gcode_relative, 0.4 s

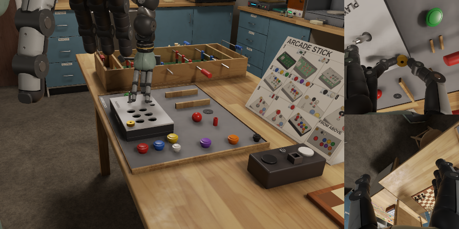R 493 -264 417, 0 0 -100, 0 100 0, 126, tips 0 -75 145, 23 74 147, 0 74 147, -23 74 147. L 317 490 79, 0 0 -100, -10 100 0, 18, tips 0 20 145, 23 -87 141, 0 -16 146, -23 -84 143. Base. Camera 655 -545 507, -20 88 -44, 97 23 2

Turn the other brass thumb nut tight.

T2 G91 G1 X1.2 Y0.2 Z0.1 A0.1 B-0.4 C1.5 S3.0
T2 M100 (thumb) 0.0 10.2 4.1
T2 M100 (middle) 0.0 -14.4 6.9
T2 M100 (ring) 0.0 2.7 1.7
